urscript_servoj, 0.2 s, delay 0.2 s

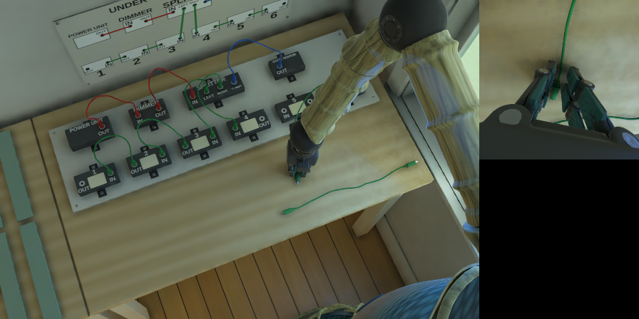R joints 113 8 14 113 95 16 116, 610 -156 22, 0 0 -100, -55 -83 0, 20. Torso joints 775. Camera 224 287 1571, 30 -19 -94, -53 -85 0
servoj([1.9772, 0.1331, 0.2371, 1.9647, 1.6656, 0.2713, 2.0317])
rq_move(209)
set_torso([0.775])

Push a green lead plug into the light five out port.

servoj([1.9729, 0.1317, 0.2358, 1.9613, 1.6621, 0.2689, 2.0350])
rq_move(254)
